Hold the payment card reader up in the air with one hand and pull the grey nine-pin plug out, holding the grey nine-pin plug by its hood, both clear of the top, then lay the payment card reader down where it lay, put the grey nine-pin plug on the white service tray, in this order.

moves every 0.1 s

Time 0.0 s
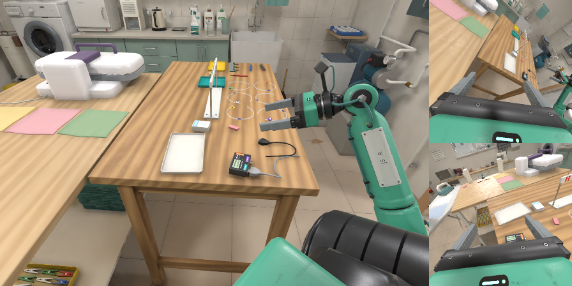C537 R535577383410536526530505595110e611625311 L409559305522548585591458501110e356585193

R500499498 L500499498500500500460
R500500499500500499500 L500499498500500500460
R499503500499500496500 L500499499500500500460
R497508502498500492500 L500499499500500500465
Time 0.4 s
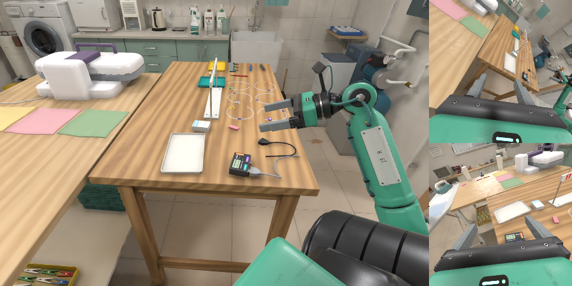C537 R534578383412540526530505595110e612624311 L409559305522548585591457501053e356585194

R495513503498499489500
R495516504497499486500
R495518505496500484500
R494519506496500483500
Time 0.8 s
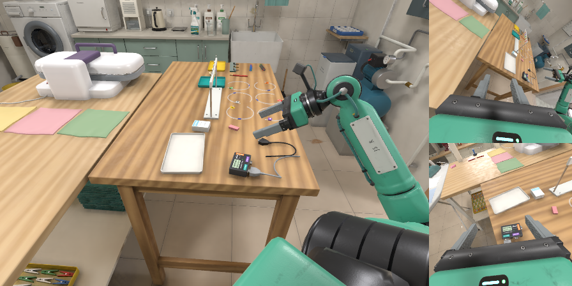C537 R532585385420556523530504595110e616616315 L409559305522548585591457501047e356585194

R494519506496499482500
R495519506496499482500
R495519505496500483500
R495519505496500483500
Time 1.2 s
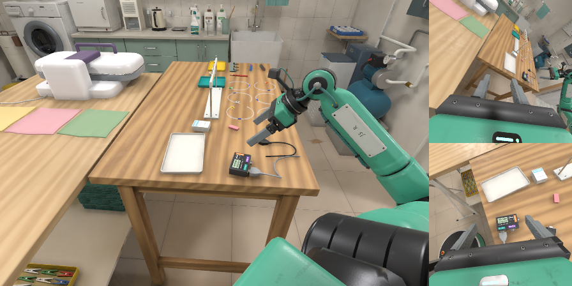C537 R530595389440578517530502595110e620603323 L409559305522548585591458501047e356585194

R495518505496500482500
R495517506496499482500
R496517505496499483500
R495518505496499483500
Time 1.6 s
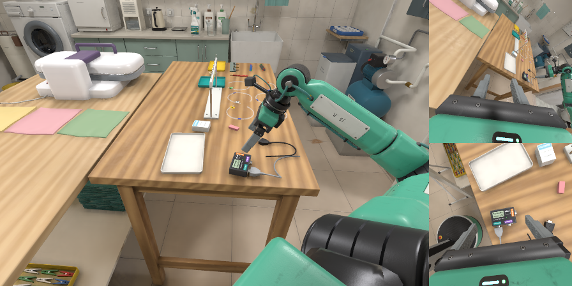C537 R528603391462592511529501596110e619589333 L409559305522548585591458501047e356585193

R495520505496500483500
R495526505496500485500
R495534503497500490500
R496532502499500495500
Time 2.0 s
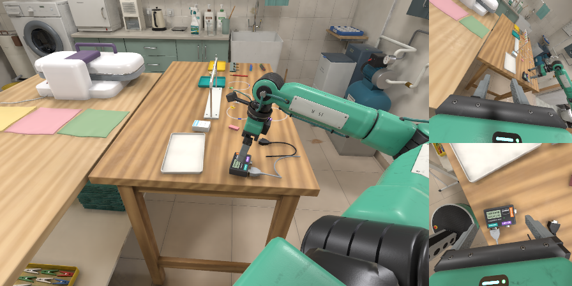C537 R526616394480598506529501596110e616575341 L410559305522548585591457501047e356585193

R497524500
R498512499
hold
R500499499
hold
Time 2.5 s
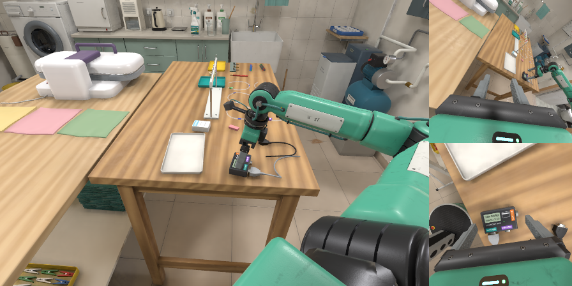C537 R525621394480598506529500596110e616574342 L410559304522548585591458501047e356585193

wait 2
R500498498
R500497497 L500499497
hold
L500499497
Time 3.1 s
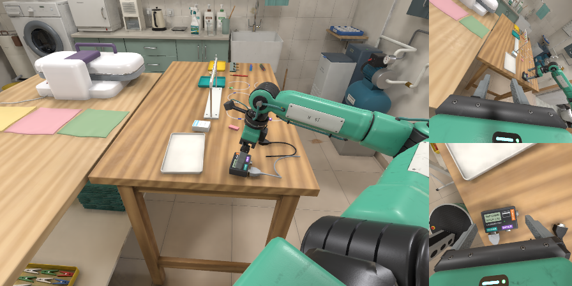C537 R525621394480598506529500596110e616574342 L410559304522548585591457501047e356585193

hold
hold
R498504499
R496511500500500499500
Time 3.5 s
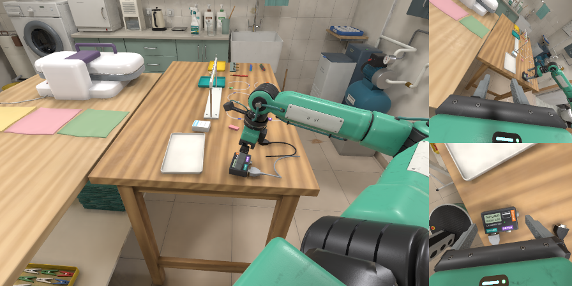C537 R524622394480598506529500596110e615574342 L410559304522548585591458501047e356585193

R495517500
R495520500
R497518500
R498512499
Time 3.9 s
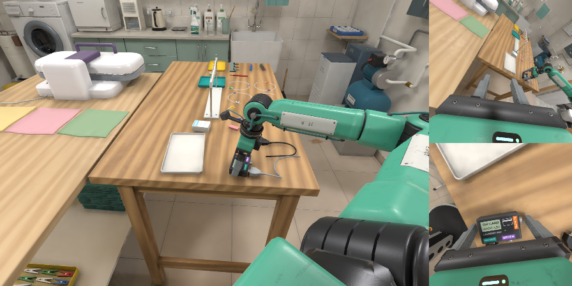C537 R523630395481598506529500596110e614570344 L410559304522548585591457501047e356585193

R499505499
R500501498
hold
hold
R500498499500500500460
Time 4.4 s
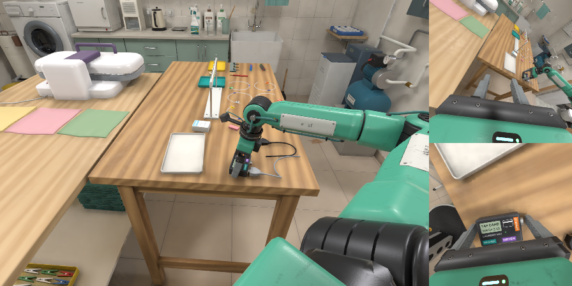C537 R523631395481598506529500596110e614570345 L410559304522548585591458501047e356585193

R500499499500500500460
R500499499500500500460
R500499498500500500490
R500498498500500500490
R500492499500500500490
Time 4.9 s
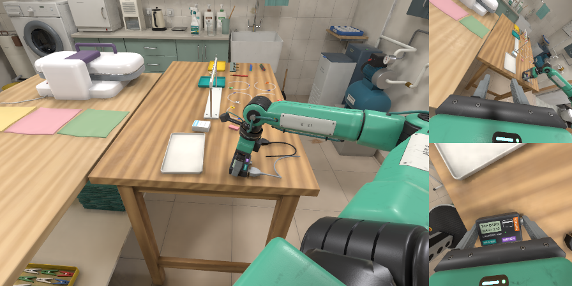C537 R523631395481598506529500596096e614570345 L410559304522548585591458501047e356585193

R500483499
R500470498
R500459498
R500450499
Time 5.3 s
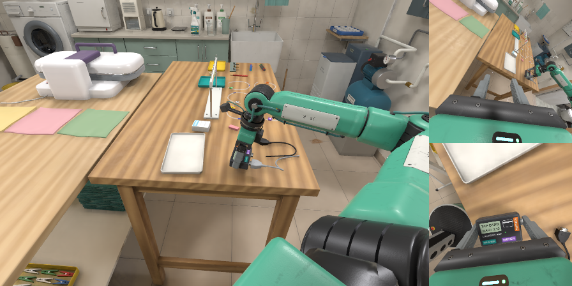C537 R522620394481598506529500596096e614571344 L410559304522548585591457501047e356585193

R499448499 L501499499
R497453500501505500500 L505501503501500501500
R495464502501511500500 L511502508501501502500
R492478503501516501500 L520505515501501503500
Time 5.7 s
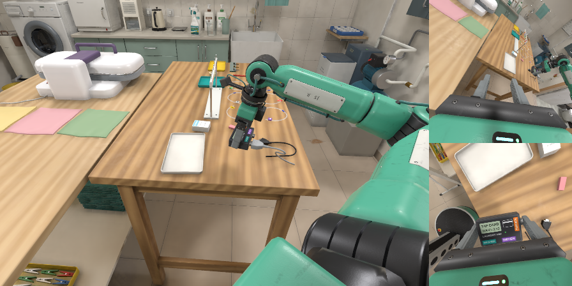C537 R521601395481598508536499593096e612567347 L412560306522548585591459500047e356585196

R491490504501518501500 L527507522501501505500
R491495504501518501500 L533509528502502506500
R491496504500517502500 L536509530502502506500
R491496503501517502500 L538509531502502506500
